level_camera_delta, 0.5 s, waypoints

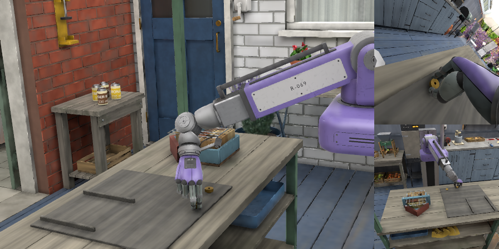R -4 648 1425, 0 100 0, -1 0 -100, 19, tips 15 30 122, 24 64 123, 6 64 123, -8 30 75, -17 31 66. Base. Camera 674, -1 28 96, 100 5 0

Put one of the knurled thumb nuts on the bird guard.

R478443564500494500485t502513496i499493498m500495498r500498492l501499494 B500500500
